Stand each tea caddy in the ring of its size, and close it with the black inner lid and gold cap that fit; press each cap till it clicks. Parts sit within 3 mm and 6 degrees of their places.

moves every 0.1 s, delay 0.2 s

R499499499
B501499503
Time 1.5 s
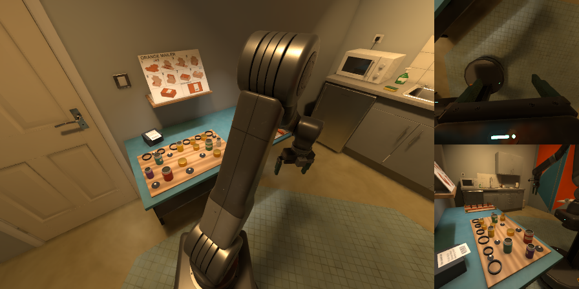C540 R577635361500600500600500503110e521516318

B504495511
B507490522
B511485534
B515481544
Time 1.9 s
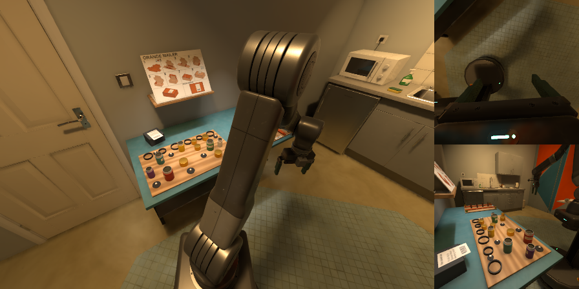C540 R577634361500600500600500503110e521516318

B519477553
B521474560
B524472567
R499500500 B526470572
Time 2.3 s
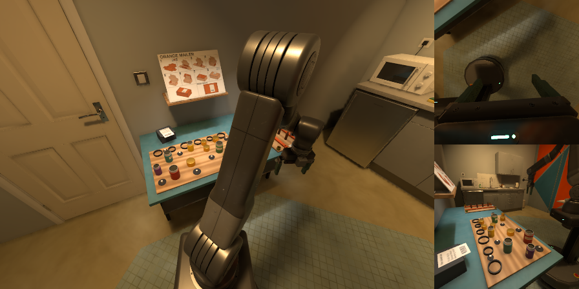C540 R577635361500600500600500503110e521516318

B527468576
B527467578
B528467578
B527468576
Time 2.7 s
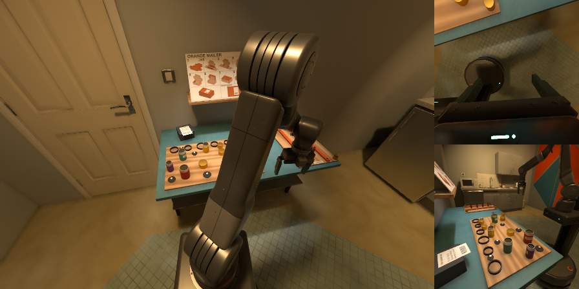C540 R577635361500600500600500503110e521516318

B526469573
B524471569
B522474563
B519477554
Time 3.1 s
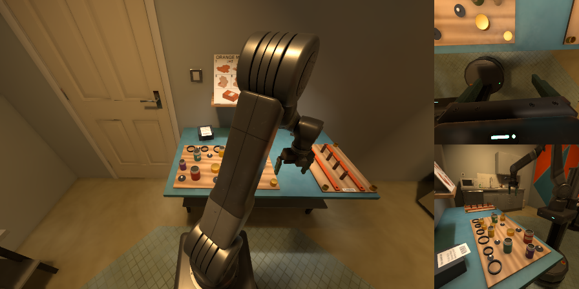C540 R577635361500600500600500503110e520516316

B516481545
B512485536
B508489525
B504494514
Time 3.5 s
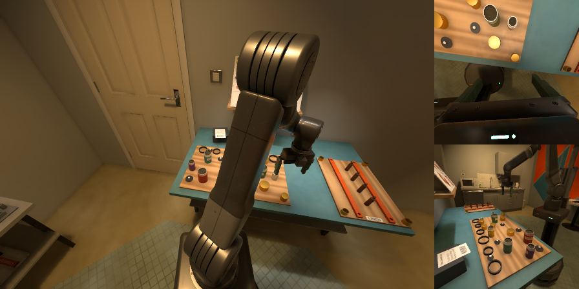C540 R577635361500600500600500503110e520516317

hold
hold
hold
hold
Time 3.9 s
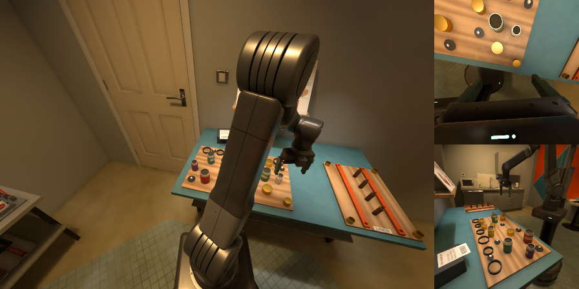C540 R577635361500600500600500503110e521516318

R497500509500501500500
R494501521500502500500
R492502535500507500500
R490503545500512500500
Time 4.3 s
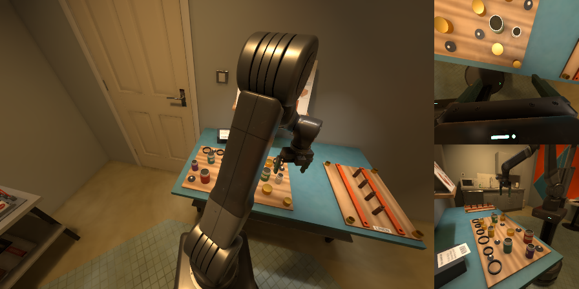C540 R576635366500600500600500501110e521517321

R489503550500514500500
R488503549500515500500
R491502538501511500500
R493501525501507500500
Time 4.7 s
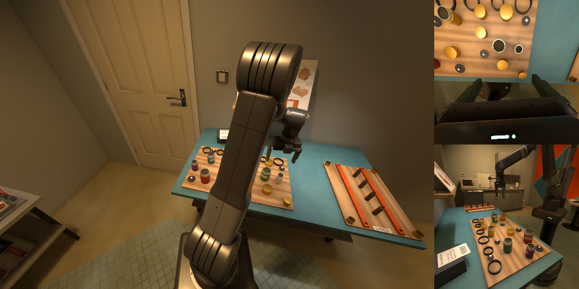C540 R572637386500600499598500481110e521522332

R496500512
hold
hold
hold
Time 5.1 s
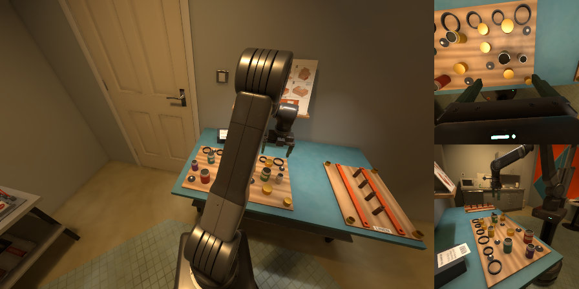C540 R571637393500600500597500475110e521525336

hold
hold
R499498498
hold
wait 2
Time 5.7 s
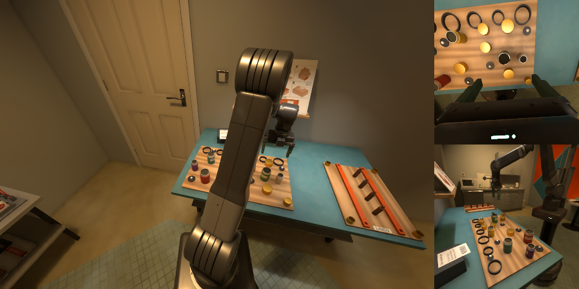C540 R571637393500600500597500475110e521524336

R498509500500500500462
R498520502
R498533506
R498542508
R497548508
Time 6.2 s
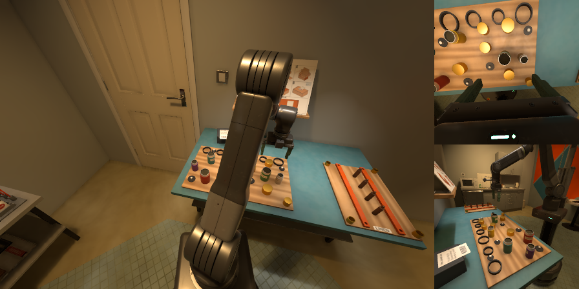C540 R570643394499600500597500475109e523528341

R497546507
R497536505
R498524502
R499512500
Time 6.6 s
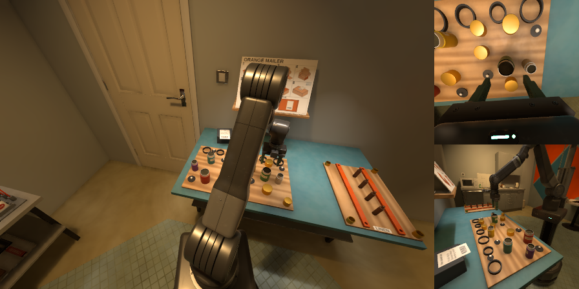C540 R570663397499600499597501475072e528538352

hold
hold
hold
R500511499
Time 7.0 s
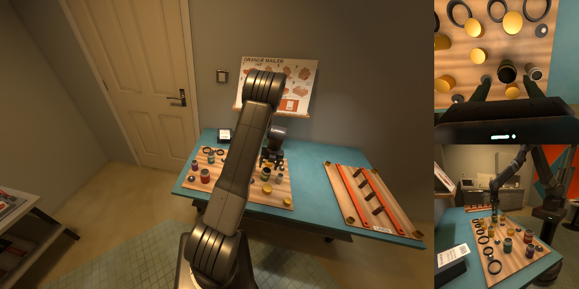C540 R569668398499600500597500475072e529539354

R500523499
R500527500
R499525500
R499519499
R499512499
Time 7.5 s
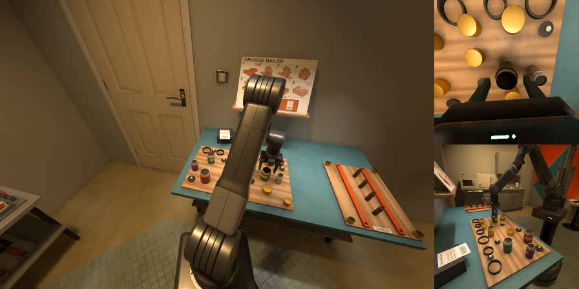C540 R570678398499600500597500475072e531546359

R499506499
hold
hold
hold
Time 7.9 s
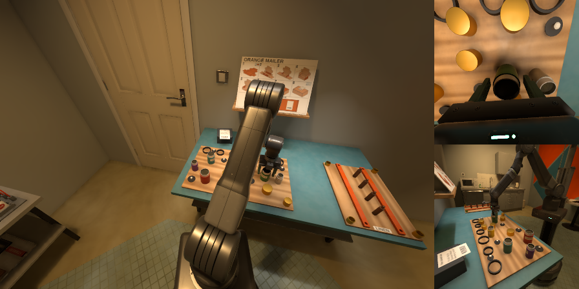C540 R570683398499600500597500475072e532548361

R500499499500500499460
R500499499500500499460
R499499499500500500460
hold
R499499499500500500460
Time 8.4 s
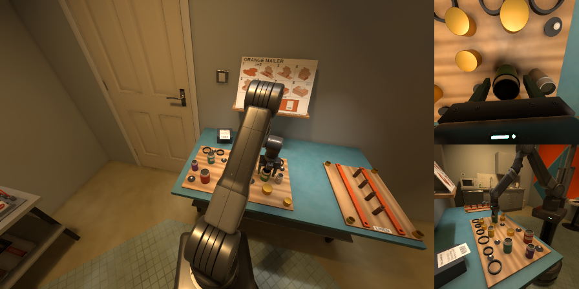C540 R570683398500600500597500475071e532548361

R499499499500500500490
R500494500500500500490
R502485502500500500490
R509478510
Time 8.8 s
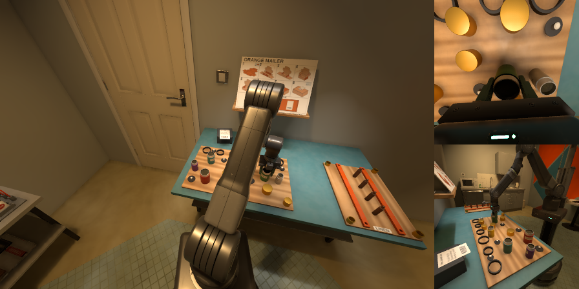C540 R570682398500600499597500475052e532548360

R520475521
R529477530
R533482535
R534487537
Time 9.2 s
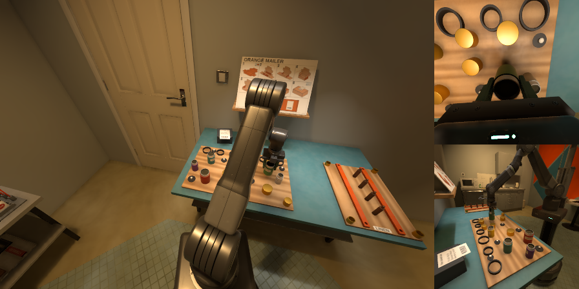C540 R578673407500600499597500475052e534548359

R535491537
R534499536
R532510533
R524517525
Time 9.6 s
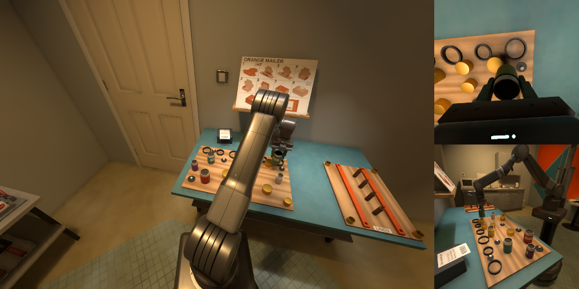C540 R593669423499600499597500475052e541561366

R512520513
R503515504
R500507500
hold
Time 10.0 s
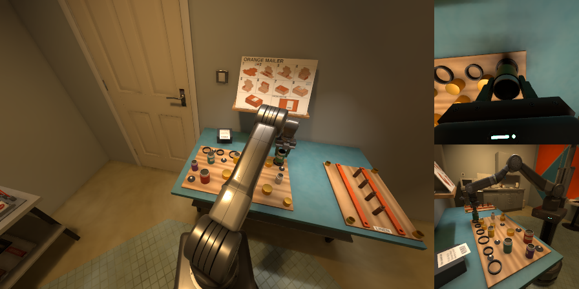C540 R600678430500600499597500475052e545574370

hold
R499501500
R500503500
R500506500
R499508500
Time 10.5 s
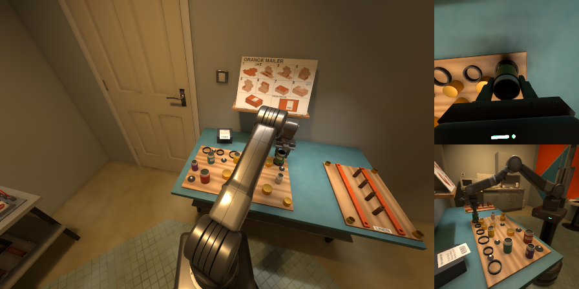C540 R601679430500600499597500475052e546575371

R499508499
R499506499
hold
hold
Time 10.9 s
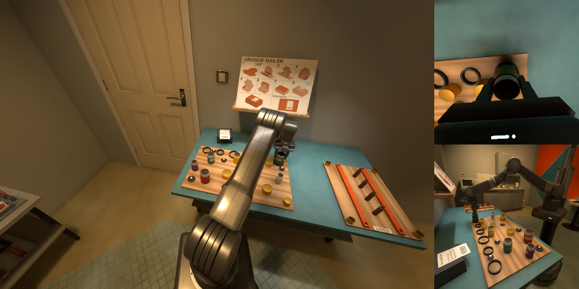C540 R601682431500600499597500475052e546577372

hold
R499499499501500500514
hold
R499499499500500500500
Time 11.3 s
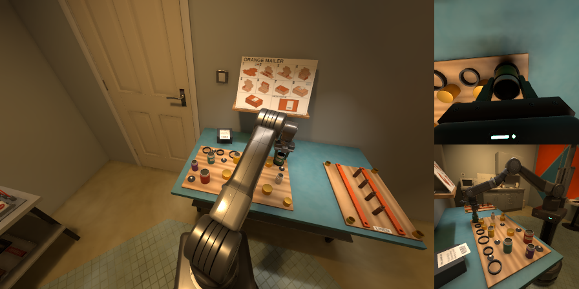C540 R601683431500600500597500475052e546577372

hold
hold
hold
R500497499
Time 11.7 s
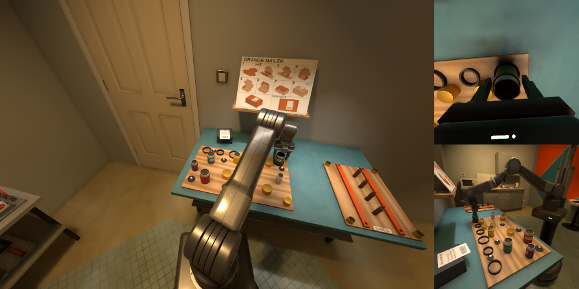C540 R601683431500600500597500475066e546577372

R499489499
R498480497
R496469489
R493464478
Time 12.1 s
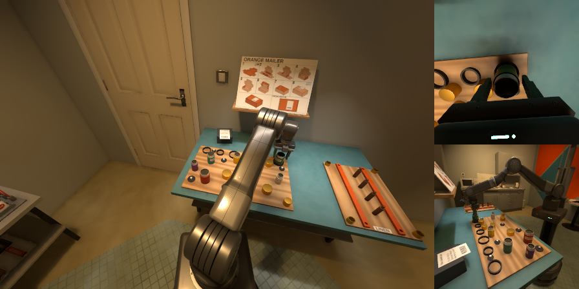C540 R601679430500600500597500475066e545574371

R489470466
R485482456
R484493451
R484500450
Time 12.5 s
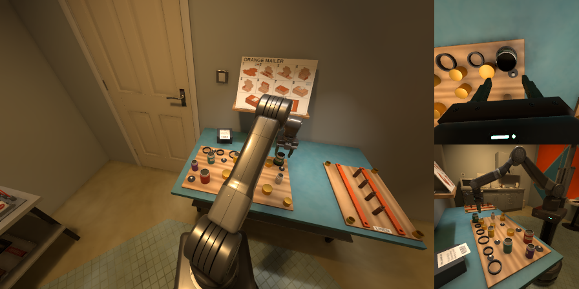C540 R596667417500600500597500475066e542557362

R484506451
R485508455
R489510466
R493510479
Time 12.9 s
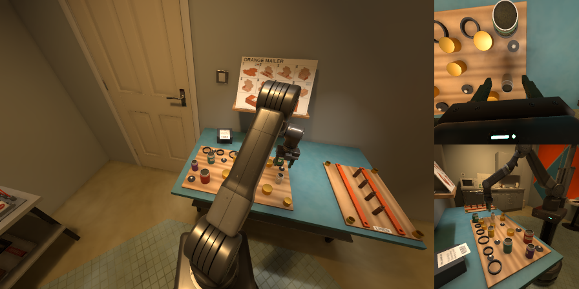C540 R590669396500600500597500475066e540545353

R496506490
R498501496
hold
hold
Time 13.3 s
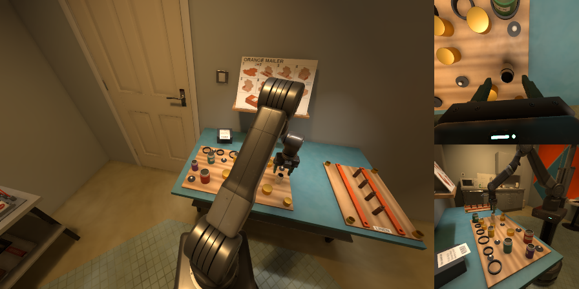C540 R588672391500600500597500475066e540544352

R500508499
R500517499
R500521500
R499519500
R499514499
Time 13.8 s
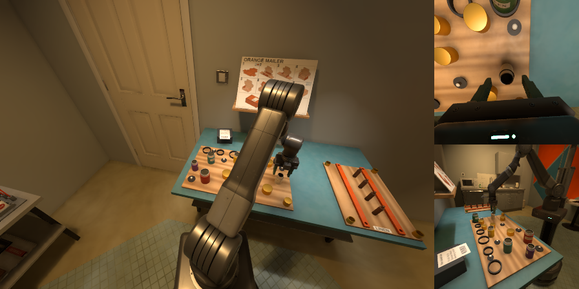C540 R588677391500600500597500475066e542548354

R499508499
R499503499
hold
hold
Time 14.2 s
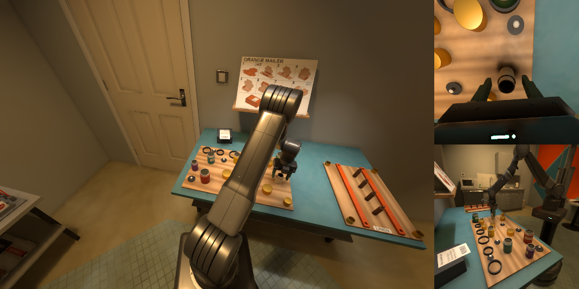C540 R588683391500600500597500475066e543551356

R499499499500500500460
R499499499500500500460
R500499499500500500460
hold
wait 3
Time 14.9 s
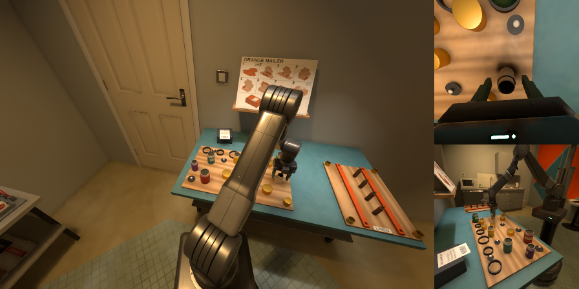C540 R588683391500600500597500475066e543551356

R499499499500500500460
R499499499500500500490
R499499499500500500490
R499498500500500499490
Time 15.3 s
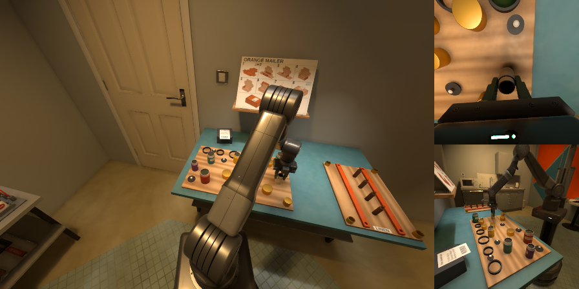C540 R588683391499600500597500475036e543551356

R498491503
R496482508501500500500
R494474520
R491469532
R489468540
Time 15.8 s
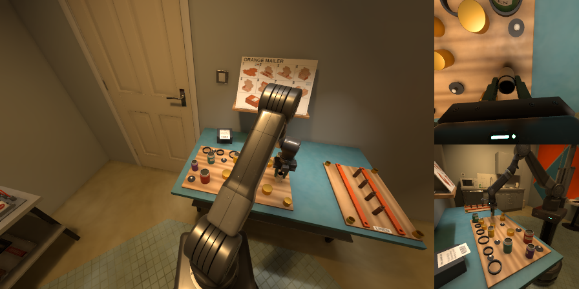C540 R587678394500600500597500475036e540548355

R488469542
R488470542
R489470542500500500500
R489471541
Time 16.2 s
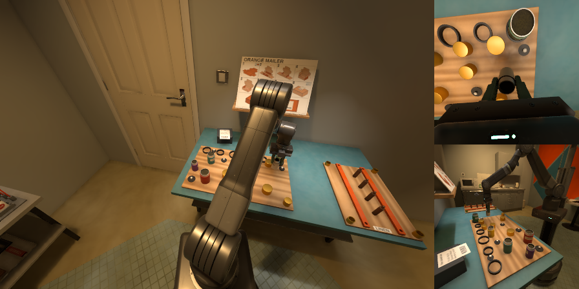C540 R583665411500600500597500475036e534547359

R489473539
R490482532
R492495524
R495516516
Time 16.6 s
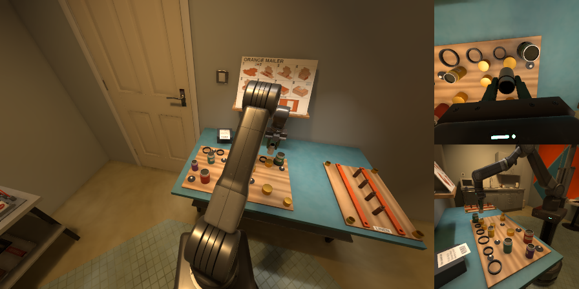C540 R578653431500600500597500475036e530551364

R497535510
R498545506
R498546503
R498537500
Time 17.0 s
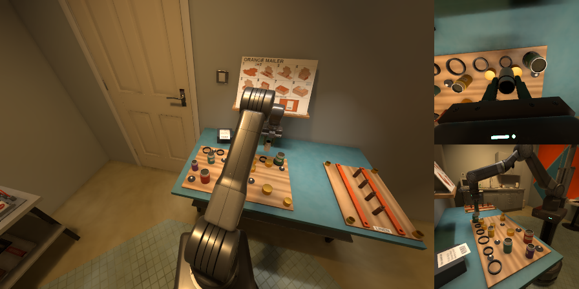C540 R577663436500600499597500475036e531560370

R499525499
R499511499
R499503499
hold
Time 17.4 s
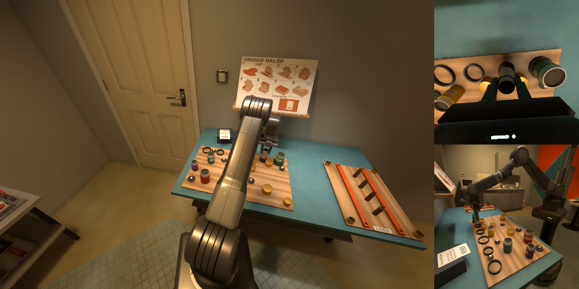C540 R577678436500600500597500475036e532567374

hold
R500502499
R500505499
R499507499
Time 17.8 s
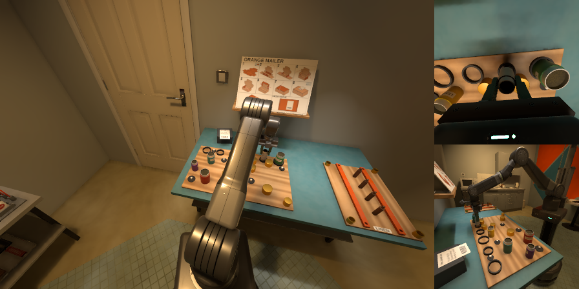C540 R577678437500600500597500475036e532567374

R499508499
R499508499
R499506499
R499503499
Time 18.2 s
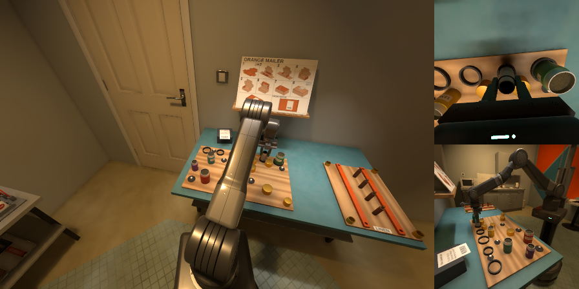C540 R577683436500600500597500475036e532570375

hold
hold
R500499499500500500532
hold
hold
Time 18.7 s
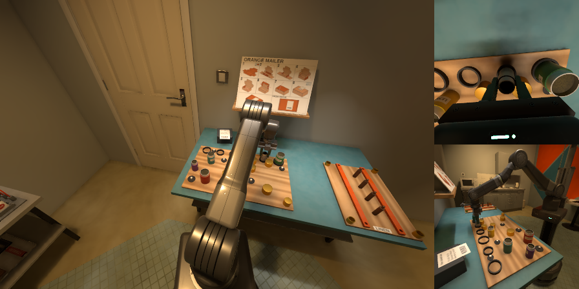C540 R577683436500600500597500475036e533570375

hold
R499499499
hold
R499494499
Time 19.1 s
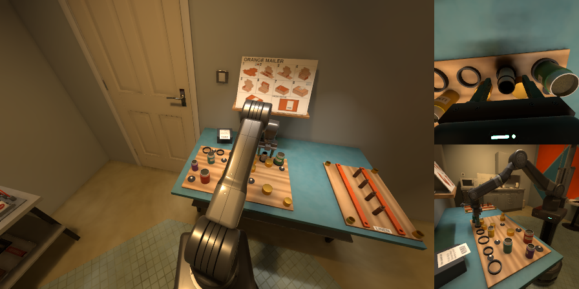C540 R577683436500600500597500475068e533570375

R499485499
R493474499
R484464499
R471465498
